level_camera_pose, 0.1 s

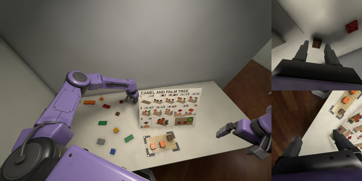R 393 452 114, 0 100 0, -81 0 59, 94. L -16 717 514, 10 99 12, -77 0 63, 49. Base. Camera 1537, 0 76 65, 100 0 0
R598613279500600500419500559094 L496679379510599512423500563049 B500500500

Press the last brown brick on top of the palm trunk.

L498683381511598513424500564049
